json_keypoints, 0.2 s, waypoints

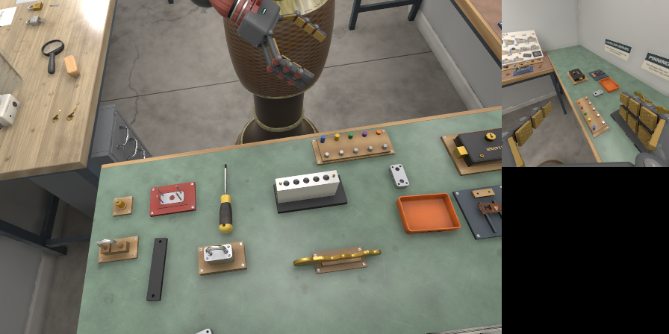R 430 11 273, 42 76 -49, 88 -48 1, 132. Base. Camera 944 -170 753, -50 0 -87, 15 99 -9
{"arm": {"points": [379.7, -81.0, 331.5, 363.1, 46.9, 271.9, 496.8, -25.5, 273.3]}, "base": [0.0, 0.0, 0.000]}

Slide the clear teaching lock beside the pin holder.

{"arm": {"points": [382.7, -83.5, 330.9, 365.9, 44.5, 271.5, 499.6, -27.8, 272.5]}, "base": [21.9, -22.3, 0.001]}
